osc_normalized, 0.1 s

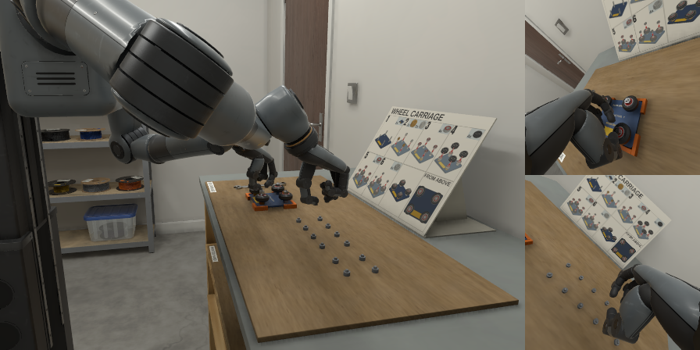R 510 -109 998, 0 0 -100, 98 19 0, 8, tips 17 29 108, 25 64 109, 6 43 75, -13 40 66. L 435 163 961, -1 0 -100, -67 -75 0, 7, tips 18 -29 107, 25 -63 109, 6 -44 75, -13 -40 67. Base. Camera 243 -835 1243, 19 95 -23, 98 -19 0

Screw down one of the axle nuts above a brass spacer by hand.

[0.000, 0.000, 0.000, 0.000, 0.000, 0.000, 0.82, 0.000, 0.000, 0.000, 0.000, 0.000, 0.000, 0.000, 0.000, 0.000, 0.000, 0.000, 0.000, -0.001, -0.003, -0.017, -0.004, -0.004, 0.019, 0.97, 0.000, -0.012, 0.000, 0.000, 0.013, 0.000, 0.000, 0.000, 0.000, 0.000, 0.000, 0.000, 0.000, 0.000, 0.000]
